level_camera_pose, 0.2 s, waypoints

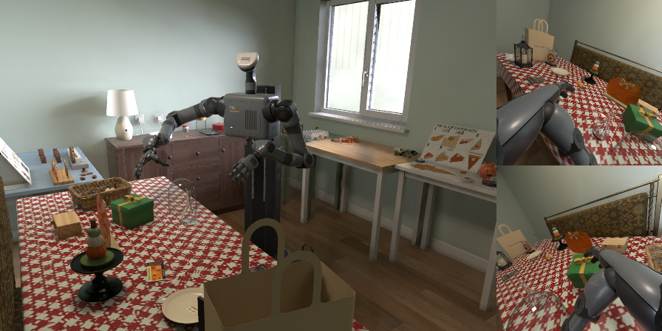R -455 523 1780, 63 58 -51, -63 1 -77, 96, tips 17 -36 107, 32 130 106, 6 131 108, -20 130 104. L -77 504 1657, -80 60 1, 1 0 100, 96, tips 17 37 107, 32 -130 106, 6 -131 107, -20 -130 104. Base. Camera 715, 0 27 96, 100 -1 0
R386631695563558449437501423096t500500500i500500500m500500500r500500500 L481626664420560501501500600096t500500500i500500500m500500500r500500500 B500500500

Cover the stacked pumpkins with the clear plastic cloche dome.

R389638693570558459449501414096m500499500 L471632670420560500500500600096i500501501
